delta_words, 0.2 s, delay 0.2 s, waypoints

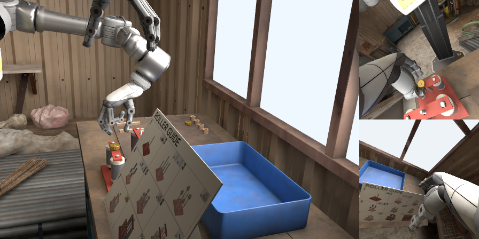R -110 99 716, 0 100 0, 100 0 -8, 104, tips 9 -10 133, 25 112 135, 7 113 135, -11 113 131. L -171 403 1039, 0 100 1, 93 0 37, 34, tips 14 -26 134, 26 -76 135, 7 -76 135, -11 -43 72. Base. Camera 569, 1 33 94, 100 -4 0

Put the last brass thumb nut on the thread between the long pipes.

R away 2 tipaway 0 L right 15 up 6 away 41 ccw 9 open 1t500499500i500500500m500500500r500500500 B500500500
